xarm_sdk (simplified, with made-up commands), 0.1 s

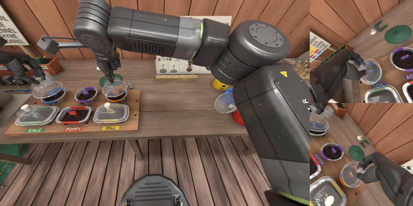R 520 157 135, -1 0 -100, 93 37 -1, 9, tips 15 35 124, 24 59 125, 6 60 125, -10 42 56, -22 42 51. L 520 437 138, 0 0 -100, -99 -12 0, 10, tips 15 -35 124, 23 -60 125, 6 -59 124, -10 -43 56, -22 -42 51. Base. Camera 175 -1 395, 63 -4 -77, -4 -100 1
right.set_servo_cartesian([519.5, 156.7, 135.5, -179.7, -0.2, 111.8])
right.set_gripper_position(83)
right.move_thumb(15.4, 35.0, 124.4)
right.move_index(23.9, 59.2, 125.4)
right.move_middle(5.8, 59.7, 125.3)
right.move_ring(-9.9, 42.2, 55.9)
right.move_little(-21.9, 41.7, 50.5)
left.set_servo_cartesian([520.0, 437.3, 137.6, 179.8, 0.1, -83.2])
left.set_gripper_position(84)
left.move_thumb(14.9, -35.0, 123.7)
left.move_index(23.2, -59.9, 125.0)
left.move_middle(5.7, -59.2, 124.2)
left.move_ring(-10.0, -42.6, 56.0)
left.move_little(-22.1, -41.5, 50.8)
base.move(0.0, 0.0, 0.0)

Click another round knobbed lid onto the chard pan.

right.set_servo_cartesian([519.6, 156.7, 135.4, -179.7, -0.2, 111.8])
right.set_gripper_position(0)
right.move_thumb(17.3, 56.0, 116.6)
right.move_index(21.9, 49.0, 121.9)
right.move_middle(5.4, 49.8, 120.8)
right.move_ring(-10.0, 42.4, 55.8)
right.move_little(-21.6, 41.7, 50.4)
left.set_servo_cartesian([520.2, 438.3, 129.0, 180.2, -0.6, -83.3])
left.set_gripper_position(0)
left.move_thumb(16.9, -54.5, 116.2)
left.move_index(22.1, -49.3, 121.2)
left.move_middle(5.4, -50.5, 119.7)
left.move_ring(-10.1, -42.1, 56.6)
left.move_little(-21.6, -41.6, 51.0)
